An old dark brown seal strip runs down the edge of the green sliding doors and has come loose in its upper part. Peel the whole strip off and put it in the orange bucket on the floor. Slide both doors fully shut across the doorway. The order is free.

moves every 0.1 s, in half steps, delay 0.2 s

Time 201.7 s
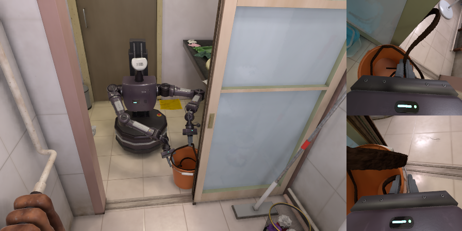C534 R515829557537571439409513460020e415761615 L548786568507581441420470449004e567732679

L518566541521496495500
L515568536523494494500
L512566528525490495500
L507566524529486493500
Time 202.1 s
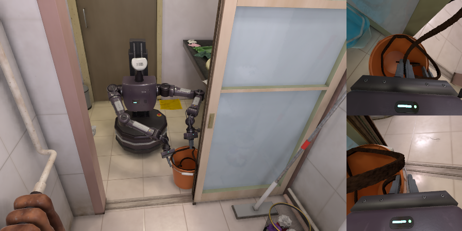C534 R515829557537571439409513460020e415761615 L552801577512589455421481442004e567734678

L506564520530484491500
L504562517533484492500e474516423
L504562517533482492500e469506419
L504560517529484493500e467506426
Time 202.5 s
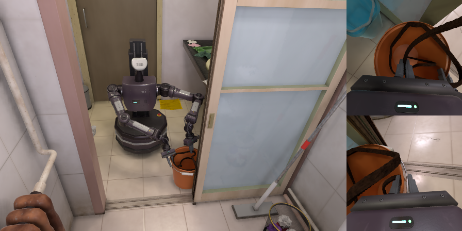C534 R515829557537571439409513460020e414761615 L554816581520596478427499432004e563738665

L506558515526486492500e463500428
L505558514522488493500e465498437
L504556509514492495500e469502451
L501556509508496497500e478508471
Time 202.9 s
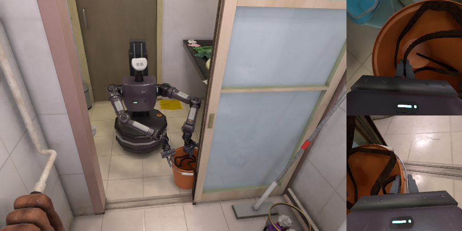C534 R515829557537571439409513460020e414761614 L555830584526597500435517426004e556738650

L501556509e484514480
L501556509e488526489
L502556506e488532493
L502556506e485528488
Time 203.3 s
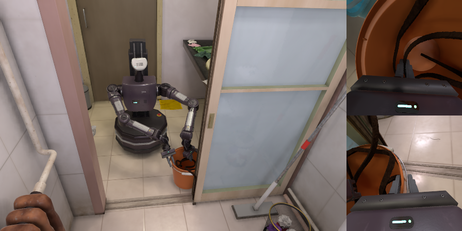C534 R515829557537571439409513460020e414761614 L555843586527596504437521425004e553741646

L502554506e486534493
L502548506e486532493
L503542508
L501528504
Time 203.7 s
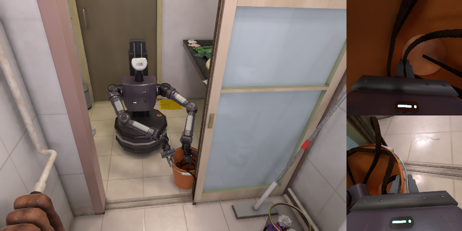C534 R515829557537571439409513460020e414761615 L556855587527596504437520425004e550747645

L499516503
L501506502
hold
hold
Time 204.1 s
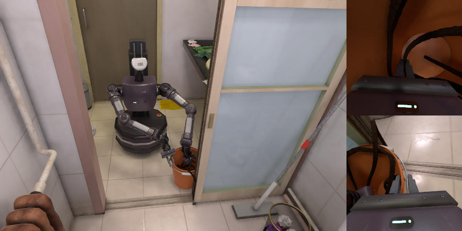C534 R515829557537571439409513460020e415761615 L556860588527596503437520425004e549749644

hold
L500498500500498500509
hold
L499500503502500499510
L499500503502500499506
L500502500502500499508
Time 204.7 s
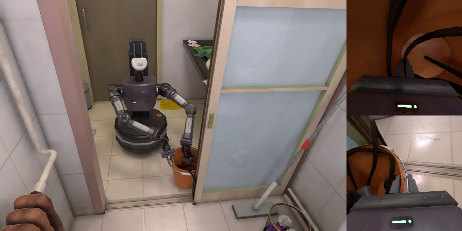C534 R515829557537571439409513460020e415761615 L556860587526596503437520425005e549750644

L500502500
L498502501500500500516
L498502501
L501496502499500498525
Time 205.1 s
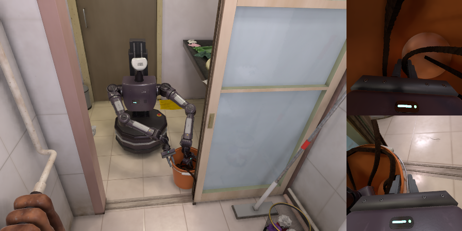C534 R515829557537571439409513460020e415761615 L556861588527596504437521425012e548750644

L501488502
L502474503
L503458505
L502444503
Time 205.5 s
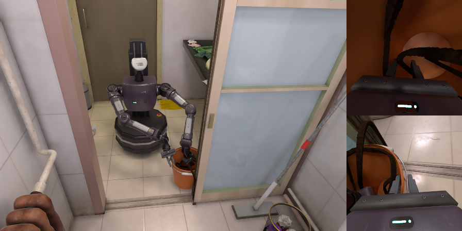C534 R515829557537571439409513460020e415761615 L556860588527596504437521425036e550749645

L500432500
L498424497498502501503
L496422493497502502500
L493424490492506503506
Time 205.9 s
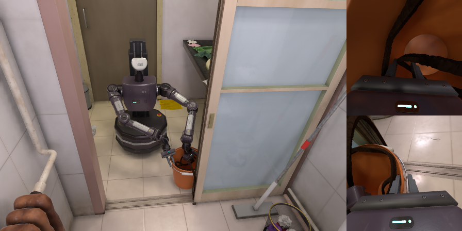C534 R515829557537571439409513460020e415761615 L557847588527596503437520425036e554743649

L494430487486510505500
L494436485480514506511
L494440480476516507500
L493442478474518508504
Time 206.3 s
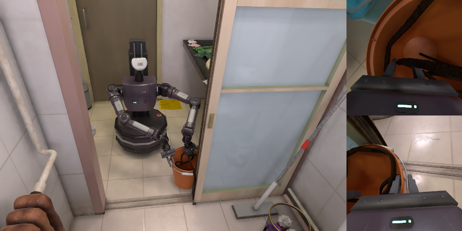C534 R515829557537570439409513460020e415761615 L555832586524597494432512427047e560736657

L493442478474518508500
L492440481472518509504
L492440481472518509500
L492442481474518508504
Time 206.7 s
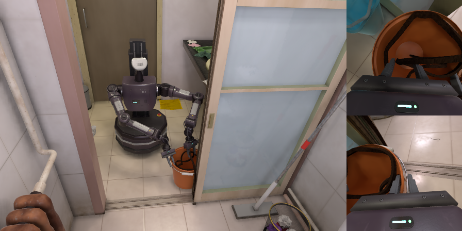C534 R515829557537570439409513460020e415761615 L554819581516595472423494437055e566733670

L492450484478516507500
L494460487483512507500
L496474491488508503500
L498484497492504503500
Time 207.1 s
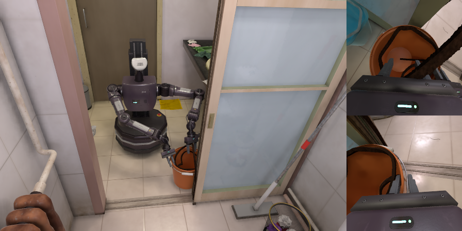C534 R515829557537570439409513460020e415761615 L552808577506589454417479449059e568732681

hold
hold
hold
L500498500
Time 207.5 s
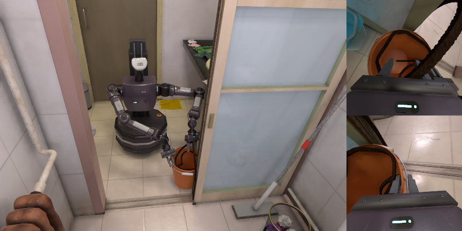C534 R515829557537570439409513460020e415761615 L552805577503586450416475453059e568731683

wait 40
L498492501501502497500
L498484501502502492504
L497472499504506485500
L497464499505508479506
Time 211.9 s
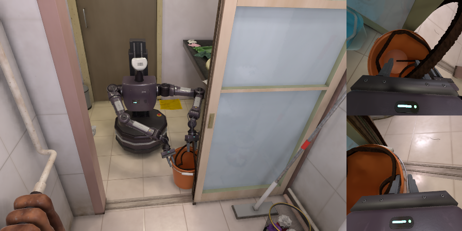C534 R515829557537570439409513460020e415761615 L552804576504587450415477453059e568731682

L499454498506510474500
L499448498507512471503e494482466
L498446497509512470500
L499446496510512472500
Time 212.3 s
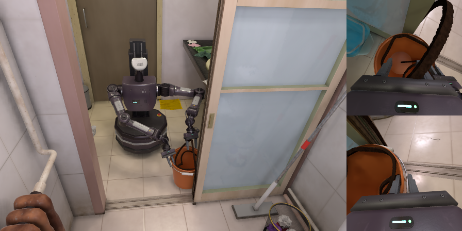C534 R515829557537570439409513460020e414761615 L552796576515587453409493458068e567729677

L499452488512510475500
L500456476513508477500e479472437
L499464462517506482500e471460428
L502470453518504488500e459452419
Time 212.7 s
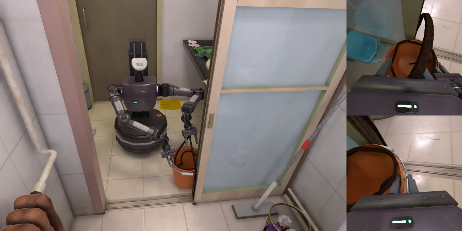C534 R515829557537570439409513460020e414761614 L552786574529586458407515466068e564724666

L503476445519502489500e448448417
L504476442519502489500e437446417
L505478446519502492500e433456422
L503480454517502493500e434466434
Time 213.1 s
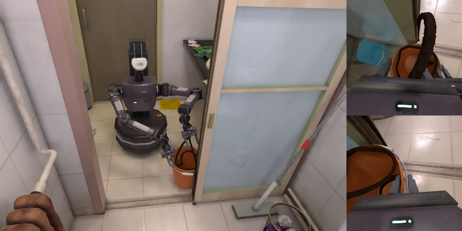C534 R515829557537570439409513460020e414761615 L553780563537588470408529472068e553712648

L501486470511500495500e449480453
L501488480505500497500e465490470
L502494492
hold
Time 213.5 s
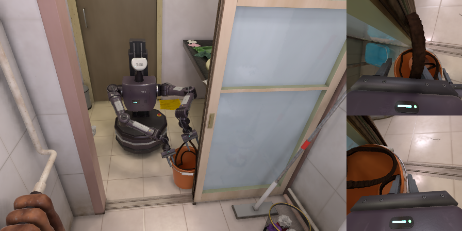C534 R515829557537570439409513460020e414761615 L553776554540589479409535476068e542707638

hold
L498498501502500499500
hold
hold
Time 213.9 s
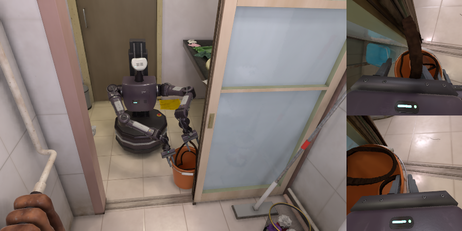C534 R515829557537570439409513460020e414761614 L554776553540589479410536477068e542706638

hold
hold
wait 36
L495490503497500499503
L492482506494500499504e503486508
